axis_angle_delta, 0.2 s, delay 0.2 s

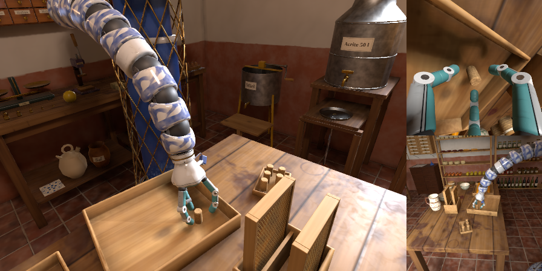R 809 253 47, 26 17 -95, 80 51 31, 62, tips 0 -40 147, 34 19 147, -33 19 147. Camera 1280 285 539, -88 -1 -48, 2 100 -5

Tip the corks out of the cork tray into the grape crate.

position: -1.7 2.8 5.9; rotation: 0.28 -0.32 0.91 2.8; gripper: 13.8; thumb: 0.0 -3.6 0.0; index: 3.4 1.9 -0.1; middle: -3.4 1.9 -0.1
